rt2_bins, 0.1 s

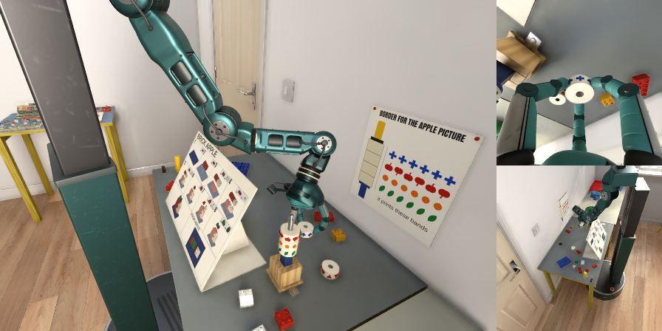R 335 -341 822, 9 -11 -99, 100 2 8, 41, tips 0 -28 152, 25 15 152, -25 14 152. Base. Camera -137 -653 1304, 56 69 -47, 78 -62 2

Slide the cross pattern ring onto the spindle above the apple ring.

0 128 125 139 130 132 150 210 128 128 128 128 128 128 128 128 128 128 128 128
